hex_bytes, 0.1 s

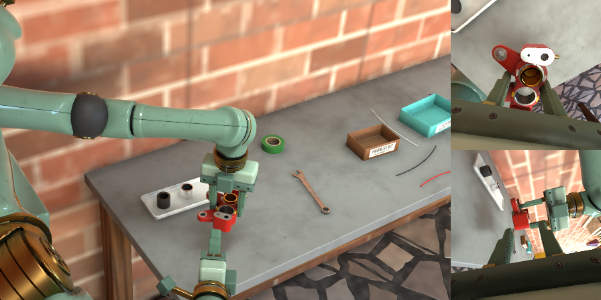R 32 945 967, 4 0 100, 0 -100 0, 42. L 57 960 1096, 0 100 1, 97 0 -24, 48. Camera 1071, 3 59 80, 100 -6 0

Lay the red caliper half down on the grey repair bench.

8048067EE8008008009E77D57F584A7FB7FF93AED4
